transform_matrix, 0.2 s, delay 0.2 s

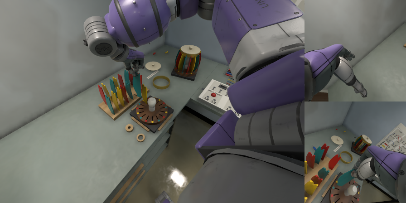R 484 -270 250, 2 -8 -100, 25 -97 9, 0, tips 15 41 124, 17 54 126, 7 45 63, -10 43 56. L 448 271 412, 0 0 -100, -100 0 0, 96, tips 15 12 123, 21 -106 124, 4 -106 125, -13 -107 122. Base. Head -41 49. Camera 115 -50 555, 49 -42 -76, -65 -76 0
right matrix: 0.969 0.245 0.020 0.484 0.246 -0.966 -0.083 -0.270 -0.001 0.086 -0.996 0.250; gripper: 0.000; thumb: 0.015 0.041 0.124; index: 0.017 0.054 0.126; middle: 0.007 0.045 0.063; ring: -0.010 0.043 0.056
left matrix: -0.001 -1.000 0.001 0.448 -1.000 0.001 0.000 0.271 0.000 -0.001 -1.000 0.412; gripper: 0.096; thumb: 0.015 0.012 0.123; index: 0.021 -0.106 0.124; middle: 0.004 -0.106 0.125; ring: -0.013 -0.107 0.122
base: 0.000 0.000 0.000
head: -0.711 0.863

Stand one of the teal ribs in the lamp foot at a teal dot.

right matrix: 0.969 0.245 0.022 0.484 0.246 -0.966 -0.081 -0.270 0.001 0.084 -0.996 0.221; thumb: 0.019 0.063 0.114; index: 0.020 0.032 0.115; ring: -0.010 0.044 0.056
left matrix: -0.001 -1.000 0.001 0.448 -1.000 0.001 -0.001 0.271 0.001 -0.001 -1.000 0.412
